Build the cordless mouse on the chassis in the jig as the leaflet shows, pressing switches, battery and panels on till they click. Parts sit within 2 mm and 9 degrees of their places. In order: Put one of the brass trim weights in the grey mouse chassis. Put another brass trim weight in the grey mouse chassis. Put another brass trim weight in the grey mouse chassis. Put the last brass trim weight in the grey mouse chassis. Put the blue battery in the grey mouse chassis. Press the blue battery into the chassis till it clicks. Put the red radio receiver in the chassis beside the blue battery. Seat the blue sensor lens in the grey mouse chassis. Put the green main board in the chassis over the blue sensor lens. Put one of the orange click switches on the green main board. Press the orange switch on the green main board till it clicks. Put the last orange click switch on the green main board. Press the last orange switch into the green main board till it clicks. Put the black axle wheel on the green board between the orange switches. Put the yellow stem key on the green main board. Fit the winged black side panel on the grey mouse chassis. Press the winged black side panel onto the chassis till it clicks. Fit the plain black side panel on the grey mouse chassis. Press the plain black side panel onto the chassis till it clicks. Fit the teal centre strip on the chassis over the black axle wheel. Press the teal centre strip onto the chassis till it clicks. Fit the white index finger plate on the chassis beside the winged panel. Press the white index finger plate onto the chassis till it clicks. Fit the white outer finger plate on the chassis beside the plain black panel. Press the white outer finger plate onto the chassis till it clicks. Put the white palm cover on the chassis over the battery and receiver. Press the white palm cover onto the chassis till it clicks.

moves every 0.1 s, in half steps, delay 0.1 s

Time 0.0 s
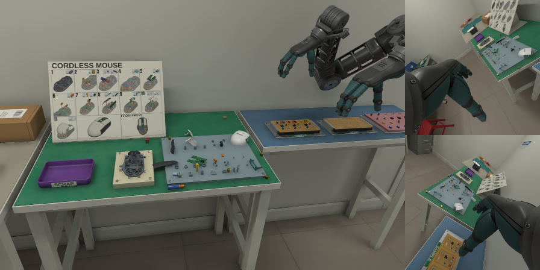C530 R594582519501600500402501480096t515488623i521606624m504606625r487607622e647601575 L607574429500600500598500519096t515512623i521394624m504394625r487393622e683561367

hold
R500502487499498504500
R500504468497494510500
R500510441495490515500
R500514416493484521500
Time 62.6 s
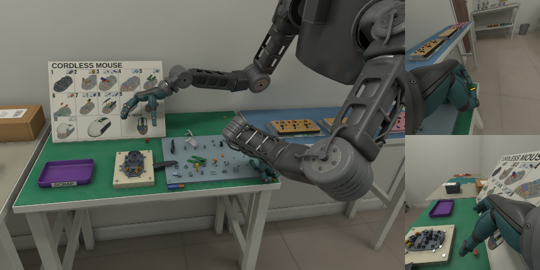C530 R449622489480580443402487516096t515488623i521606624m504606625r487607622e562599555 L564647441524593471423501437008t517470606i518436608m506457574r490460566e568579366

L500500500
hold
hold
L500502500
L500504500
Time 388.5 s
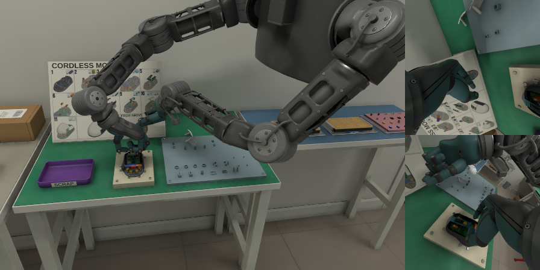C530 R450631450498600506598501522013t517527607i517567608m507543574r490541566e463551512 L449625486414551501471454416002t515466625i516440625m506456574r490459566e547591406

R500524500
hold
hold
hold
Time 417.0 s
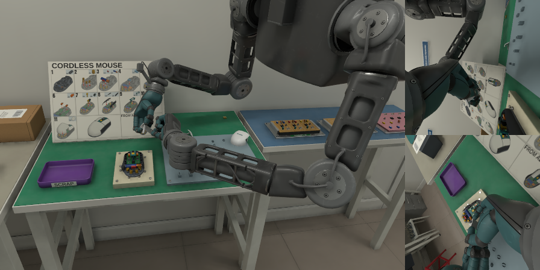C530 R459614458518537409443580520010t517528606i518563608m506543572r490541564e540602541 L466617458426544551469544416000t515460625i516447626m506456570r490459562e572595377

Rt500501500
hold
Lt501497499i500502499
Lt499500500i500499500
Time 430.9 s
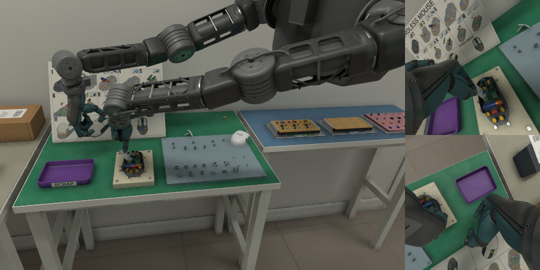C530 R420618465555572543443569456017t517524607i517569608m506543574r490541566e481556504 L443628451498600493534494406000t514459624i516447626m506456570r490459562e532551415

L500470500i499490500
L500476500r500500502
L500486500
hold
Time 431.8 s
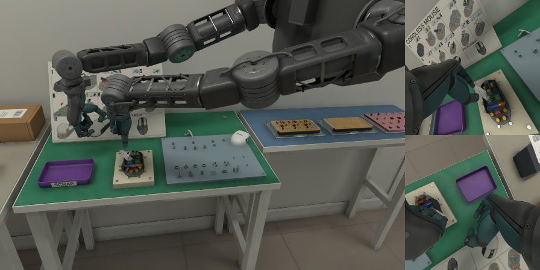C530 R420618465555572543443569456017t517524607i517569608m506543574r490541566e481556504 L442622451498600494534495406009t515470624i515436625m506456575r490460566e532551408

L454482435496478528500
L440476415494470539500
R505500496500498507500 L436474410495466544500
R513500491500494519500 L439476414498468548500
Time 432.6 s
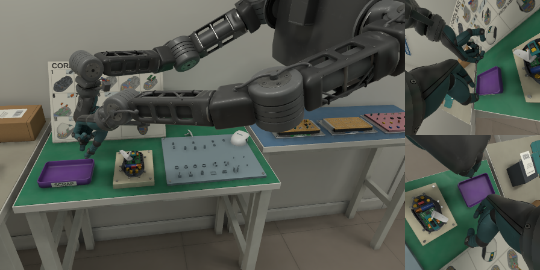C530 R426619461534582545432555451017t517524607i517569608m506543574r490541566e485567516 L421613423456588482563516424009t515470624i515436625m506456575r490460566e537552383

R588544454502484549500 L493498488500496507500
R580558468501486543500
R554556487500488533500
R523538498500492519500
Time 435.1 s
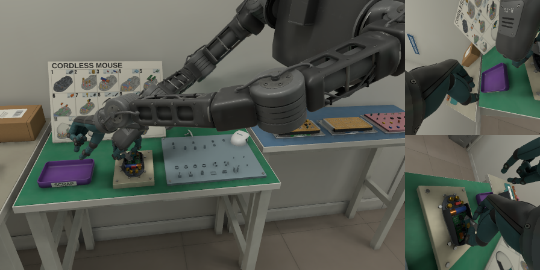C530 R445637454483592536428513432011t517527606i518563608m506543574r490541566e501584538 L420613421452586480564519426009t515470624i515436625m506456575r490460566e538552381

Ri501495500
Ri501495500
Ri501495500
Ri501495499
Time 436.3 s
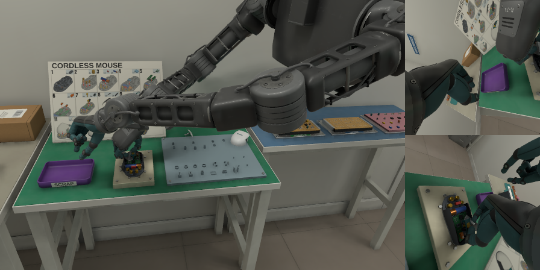C530 R445637454483592536428513432005t517528606i519552607m506543571r490541563e501584538 L420613421452586480564519426009t515470624i515436625m506456575r490460566e538552381

hold
hold
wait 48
Rt500499500i499504500r500500501
Rt500498500i498511501m500500502r500500502
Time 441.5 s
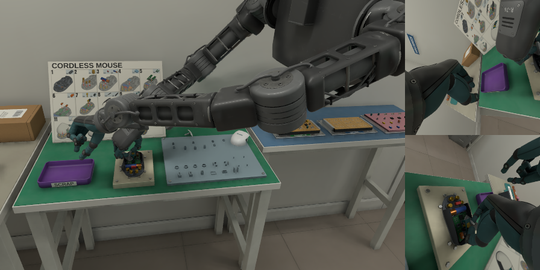C530 R445637454483592536428513432005t517528606i519552607m506543571r490541562e501584538 L420613421452586480564519426009t515470624i515436625m506456575r490460566e538552381

Rt500497500i498516500r500500504
Rt500497500i498514500m500500502
Ri499510500m500500502
Ri500504500
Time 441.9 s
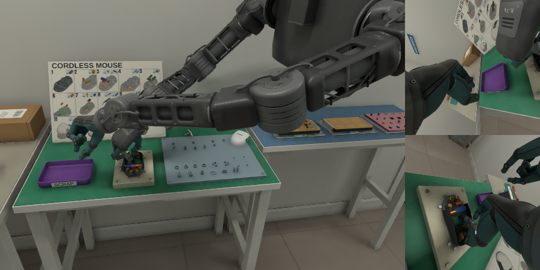C530 R444637454483592536428513432015t517525606i517567608m506543573r490541566e501584538 L420613421452586480564519426009t515470624i515436625m506456575r490460566e538552381

Rt500499501i500501500
R500498500i500499500
R500490500
R498478499
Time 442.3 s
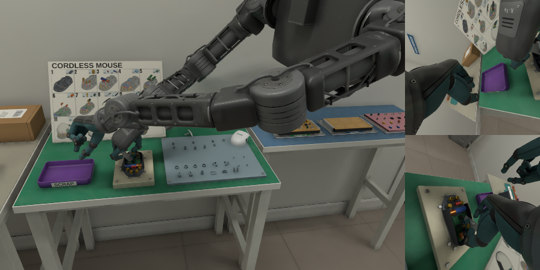C530 R444637454483592536428513432018t517524606i517570608m506543574r490541566e501584538 L420613421452586480564519426009t515470624i515436625m506456575r490460566e538552381

R497472498
R497472498t500501500
R498482499
hold
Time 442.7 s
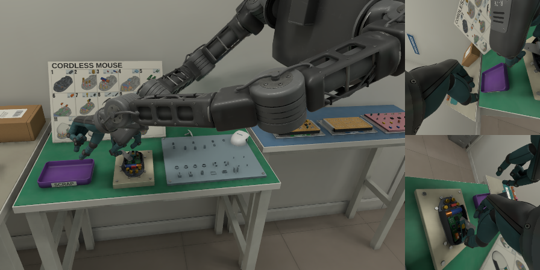C530 R444632454483592536428513432018t517524607i517570608m506543574r490541566e500583538 L420613421452586480564519426009t515470624i515436625m506456575r490460566e538552381

hold
hold
R493498503504500493500
R488496507508498488500
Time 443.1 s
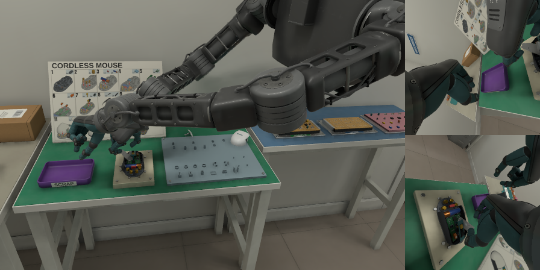C530 R444631454484592536428514432017t517524607i517570608m506543574r490541566e500583538 L420613421452586480564519426009t515470624i515436625m506456575r490460566e538552381

R487498506509496486500
R491502506508498488500
R497504505
hold
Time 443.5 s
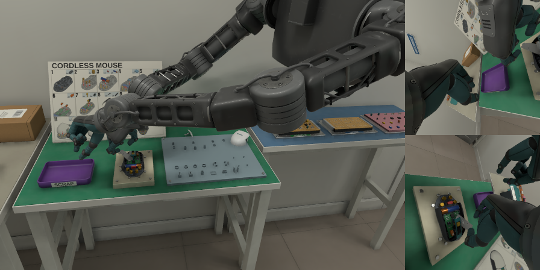C530 R442631455491591541430524433017t517524607i517570608m506543574r490541566e498581536 L420613421452586480564519426009t515470624i515436625m506456575r490460566e538552381

hold
hold
R502504501492498502500
R502508504485498505500e508500531
R505518508482500505500
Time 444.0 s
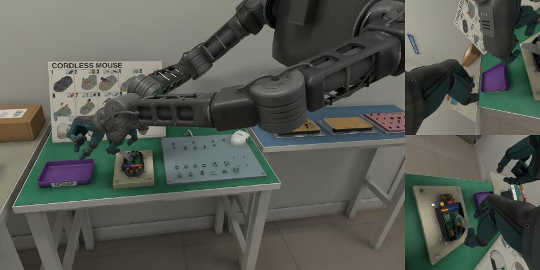C530 R442631455491591541430524432017t517524607i517570608m506543574r490541566e498581536 L420613421452586480564519426009t515470624i515436625m506456575r490460566e538552381

R503524507485500505500
R503524502
R502518501
R500510500
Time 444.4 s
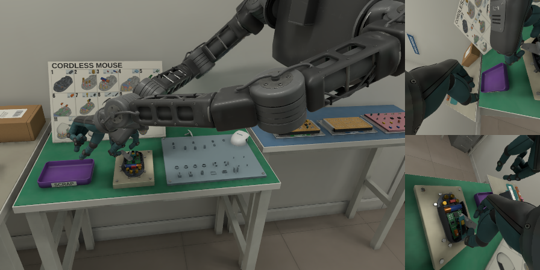C530 R443636456488594530430514430017t517524607i517570608m506543574r490541566e501582542 L420613421452586481564519426009t515470624i515436625m506456575r490460566e538552381

hold
hold
hold
Rt501505500i501495500
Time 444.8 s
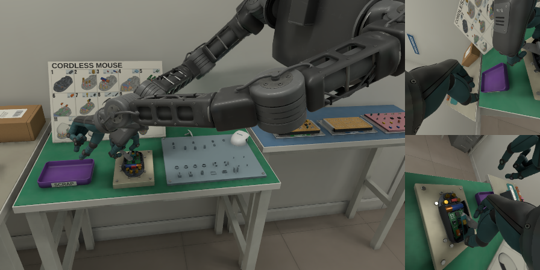C530 R443637456488594530430513430017t517524607i517570608m506543574r490541566e501583542 L420613421452586480564519426009t515470624i515436625m506456575r490460566e538552381

hold
Ri500495500
Ri500495500
Rt500501500i500495500
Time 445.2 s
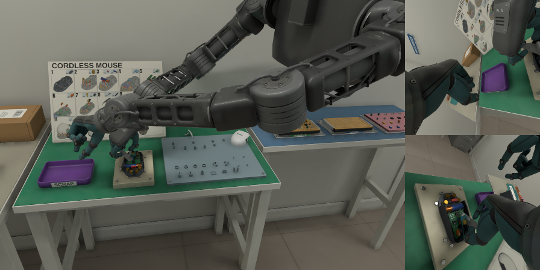C530 R443637456488594530430514430011t518529607i518565608m506543574r490541566e501583542 L420613421452586480564519426009t515470624i515436625m506456575r490460566e538552381

Rt500501500i501495500
Rt500503500i501495500
Rt500504500i501495500
Rt500504500i501495500
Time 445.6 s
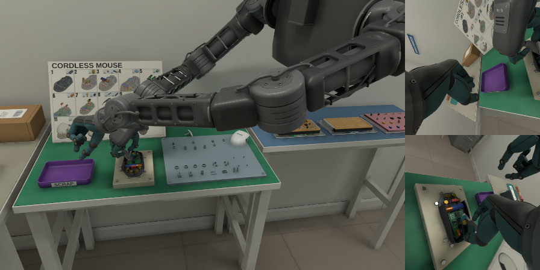C530 R443637456488594530430514430007t518530607i518560608m506543574r490541566e501583542 L420613421452586480564519426009t515470624i515436625m506456575r490460566e538552381

Rt500504499i500495500
Ri500495500
Rt500503500i500496500
Rt500503500
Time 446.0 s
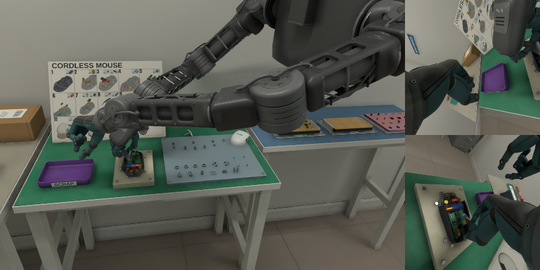C530 R443637456488594530430514430000t518535606i519554608m506543574r490541566e501583542 L420613421452586480564519426009t515470624i515436625m506456575r490460566e538552381

Rt499503500
Rt500504500
Rt500504500
Rt500505500
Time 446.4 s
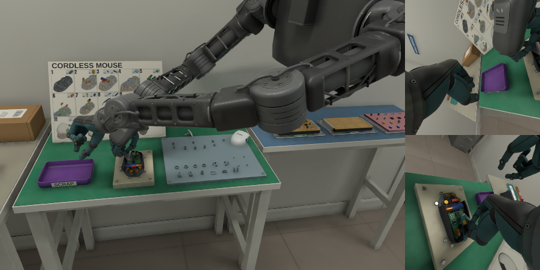C530 R443637456488594530430514430000t517538606i519552608m506543574r490541566e501583542 L420613421452586480564519426009t515470624i515436625m506456575r490460566e538552381

Rt500501499i500497499r500500499
Rm500500498r500500498
Ri501497498
Rt500498500i500503499
Rt500491502i499512500m500500501r500500501
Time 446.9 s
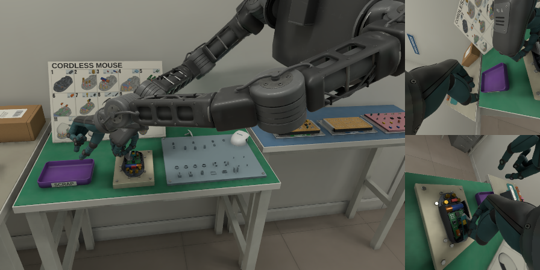C530 R443637456488594530430513430000t517539607i519551608m506543572r490541564e501583542 L420613421452586480564519426009t515470624i515436625m506456575r490460566e538552381

Rt500487500i498517500m500500502
Rt500487501i498515500
Rt500492500
Rt500497499
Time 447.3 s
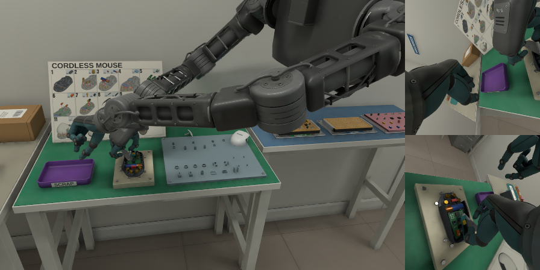C530 R443637456488594530430513430014t517526607i517568608m506543574r490541565e501583542 L420613421452586480564519426009t515470624i515436625m506456575r490460566e538552381

Rt500499499
hold
R500490500
R498478499
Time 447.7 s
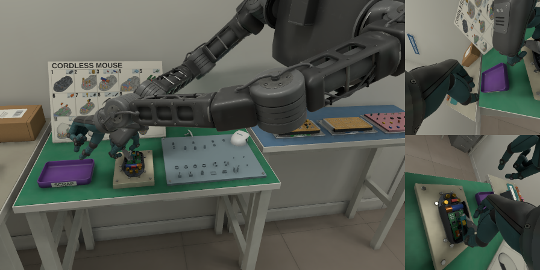C530 R443637456488594530430514430017t517525606i517570608m506543574r490541566e501583542 L420613421452586480564519426009t515470624i515436625m506456575r490460566e538552381

R497472498
R497474498
R498484499
hold
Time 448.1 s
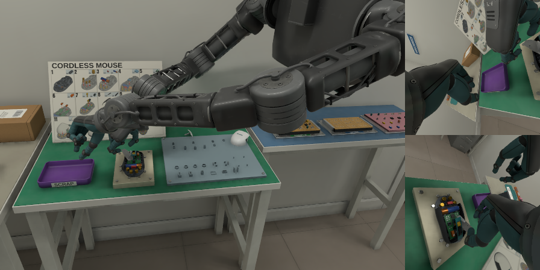C530 R442632456488594530430513430017t517525606i517570608m506543574r490541566e500582542 L420613421452586480564519426009t515470624i515436625m506456575r490460566e538552381

hold
R483470508 Li500501500
R464436515 Lt500497499i500504499m500500498r500500499
R443400526 Lt500497500i500502500m499500500r499500500
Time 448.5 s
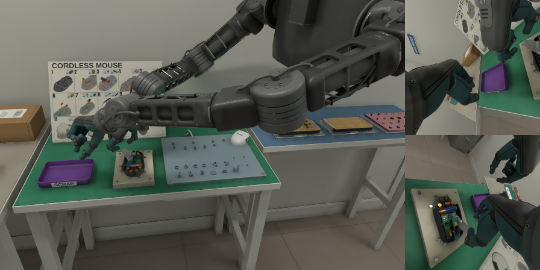C530 R440628456488594530430513430017t517525606i517570608m506543574r490541566e499581542 L420613421452586480564519426009t515470624i515437625m506456575r490460566e538552381

R437388529 L501498506i500503499m500500499r500500499
R436384530 L522498528494498498500m500500498r500500498
R440388528 L544498554488498497500i500501500m500500501r500500501
R449404524 L567502585479496496500i500499501m500500501r500500501
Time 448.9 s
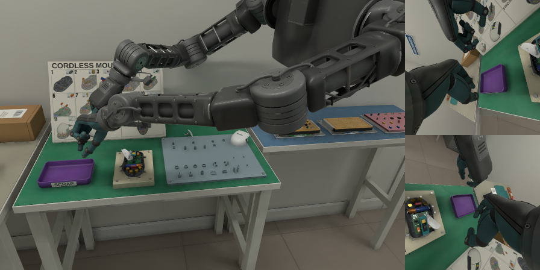C530 R428606462488594530430513430017t517525606i517570608m506543574r490541566e493573543 L423612424453586478565516425004t516468624i516440624m506456573r490460564e538552381

R459426519 L584508603474494496500t500497499i500501500m500500501r500500501
R475458513 L593522614472492496500t499500500i500499500
L591540607472492496500
L568556579476494497500m500500501e502544556
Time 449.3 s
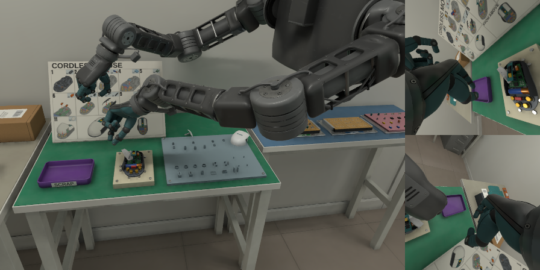C530 R421593465488594530430514430017t517525606i517570608m506543574r490541566e488567542 L437614441457583464567503426003t515466624i516440625m506456574r490460566e539556382

L542562546485498498500r500500501e512546545
L519546515e510534525
hold
L500502500500500500500
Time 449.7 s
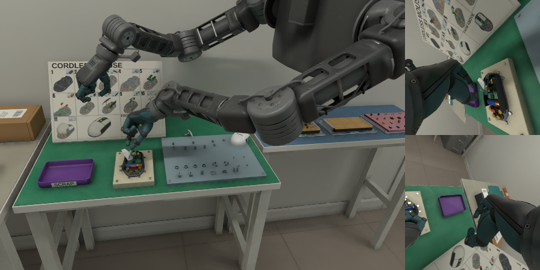C530 R421593465488594531430514430017t517525606i517570608m506543574r490541566e488567542 L447625452459578453569493428005t515467624i516439625m506456575r490460566e541564391

R500498500
hold
L500506500
L500516500
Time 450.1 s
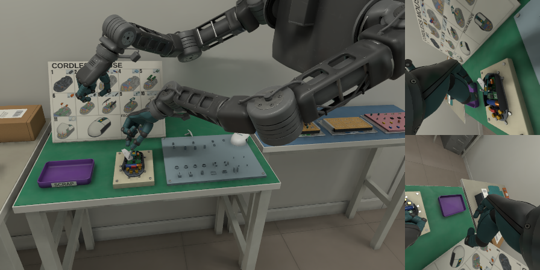C530 R421593465488594531430514430017t517525606i517570608m506543574r490541566e488567542 L447625452459579453569493428005t515467624i516439625m506456575r490460566e541565391

L501524498
L501528498
L501524498
hold
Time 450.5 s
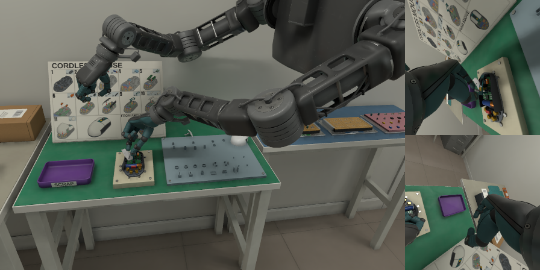C530 R421593465488594531430514430017t517525606i517570608m506543574r490541566e488567542 L447630452459579453569493428005t515467624i516439625m506456575r490460566e542566392

hold
Lt501500500
hold
Lt501497500i500502500
Lt500496500i500503500
Li500504500
Lt500496500i500504500
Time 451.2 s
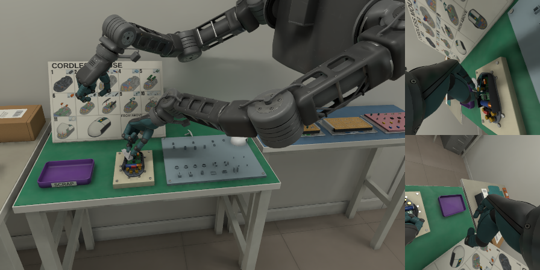C530 R421593465488594531430514430017t517525606i517570608m506543574r490541566e488567542 L448631452459579453569493428004t515467624i516440625m506456575r490460566e542567393

Lt500496500i500504500
Lt501496500i501504500
Lt501496500i501504500
Lt501500500
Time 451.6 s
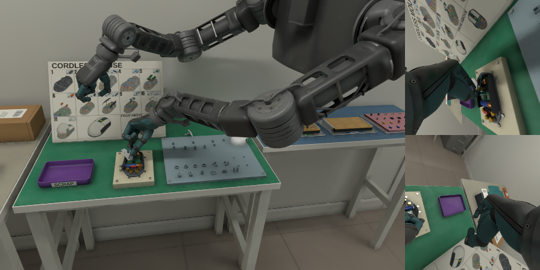C530 R421593465488594531430514430017t517525606i517570608m506543574r490541566e488567542 L448631452459579453569493428000t514462624i516444625m506456575r490460566e542567393

Lt501497499i500502499m500500498r500500498
Lm500500497r500500497
Lt501495499i500503499
Lm500500498r500500498
